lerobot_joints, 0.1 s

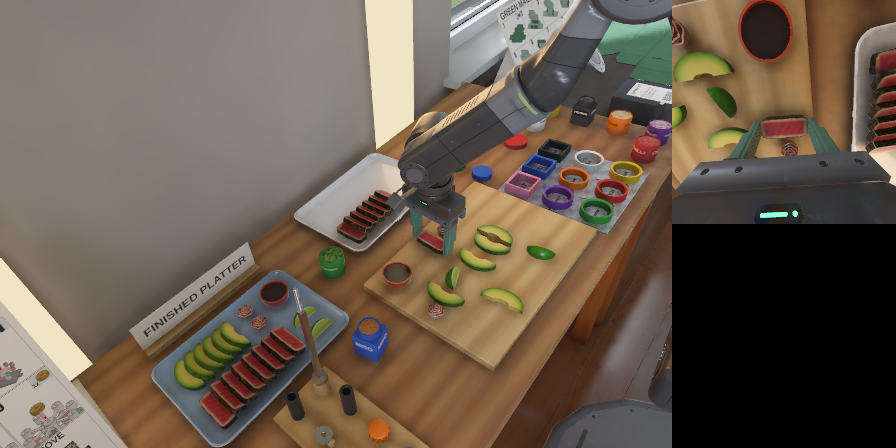R joints -14 49 85 0 47 -68, 578 59 37, -1 0 -100, 99 -15 -1, 65. Torso joints 465. Base. Camera 245 641 693, 53 -52 -67, -77 -63 -12
{"j1.pos": -13.7, "j2.pos": 48.9, "j3.pos": 84.8, "j4.pos": 0.0, "j5.pos": 46.6, "j6.pos": -67.5, "grip.pos": 59, "t1.pos": 464.9, "forward.pos": 0.0, "left.pos": 0.0, "turn_left.pos": 0.0}

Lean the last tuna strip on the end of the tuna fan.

{"j1.pos": -12.3, "j2.pos": 47.3, "j3.pos": 82.7, "j4.pos": 1.4, "j5.pos": 50.2, "j6.pos": -63.4, "grip.pos": 57, "t1.pos": 464.9, "forward.pos": -0.1, "left.pos": 0.0, "turn_left.pos": 0.0}
